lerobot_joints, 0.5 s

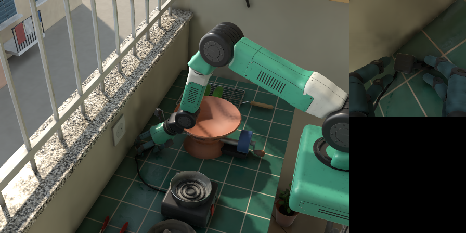R joints 12 68 100 -15 -27 133, 677 -101 44, 62 -1 -79, -49 -78 -38, 58, tips 18 -37 146, 18 37 147, -18 36 146, -18 -36 146. Torso joints 931. Camera 216 909 1073, 26 -74 -62, -94 -34 2
{"j1.pos": 12.1, "j2.pos": 68.4, "j3.pos": 100.1, "j4.pos": -15.4, "j5.pos": -26.9, "j6.pos": 132.8, "grip.pos": 46, "thumb_x.pos": 18.4, "thumb_y.pos": -37.0, "thumb_z.pos": 146.3, "index_x.pos": 18.4, "index_y.pos": 36.7, "index_z.pos": 146.7, "middle_x.pos": -18.4, "middle_y.pos": 36.1, "middle_z.pos": 146.4, "ring_x.pos": -18.4, "ring_y.pos": -35.9, "ring_z.pos": 146.3, "t1.pos": 931.1}

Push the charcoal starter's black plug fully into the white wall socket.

{"j1.pos": 9.1, "j2.pos": 67.9, "j3.pos": 97.7, "j4.pos": 0.6, "j5.pos": -20.4, "j6.pos": 120.6, "grip.pos": 43, "thumb_x.pos": 18.4, "thumb_y.pos": -35.0, "thumb_z.pos": 146.3, "index_x.pos": 18.4, "index_y.pos": 36.4, "index_z.pos": 146.3, "middle_x.pos": -18.4, "middle_y.pos": 35.7, "middle_z.pos": 146.4, "ring_x.pos": -18.4, "ring_y.pos": -35.7, "ring_z.pos": 146.3, "t1.pos": 931.2}
